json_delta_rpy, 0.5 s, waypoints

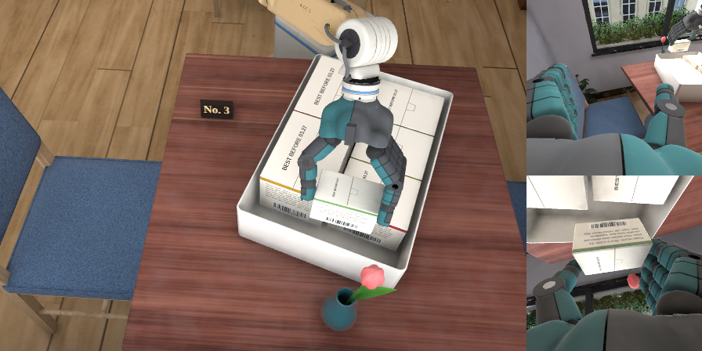R 619 -631 235, 38 -35 -86, 84 52 15, 113, tips 0 -72 181, 43 67 183, 14 67 183, -14 67 183, -43 67 183. L 686 200 285, 56 -83 -10, -83 -55 -8, 156, tips 0 97 180, 43 -93 183, 14 -93 183, -14 -93 183, -43 -93 183. Camera 843 -1042 952, -41 38 -83, 66 75 1

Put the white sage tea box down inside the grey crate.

{"right": {"position": {"x": 36.2, "y": 7.4, "z": -9.2}, "rotation": {"roll": 2.4, "pitch": -3.8, "yaw": -4.3}, "grip": 0.63, "thumb": {"thumb_x": 0.0, "thumb_y": 8.8, "thumb_z": 0.9}, "index": {"index_x": 0.0, "index_y": -3.6, "index_z": 0.2}, "middle": {"middle_x": 0.0, "middle_y": -4.8, "middle_z": 0.5}, "ring": {"ring_x": 0.0, "ring_y": -3.6, "ring_z": 0.2}, "little": {"little_x": 0.0, "little_y": -3.6, "little_z": 0.2}}, "left": {"position": {"x": -0.5, "y": 0.1, "z": 0.4}, "rotation": {"roll": -0.1, "pitch": -0.1, "yaw": -0.1}}}
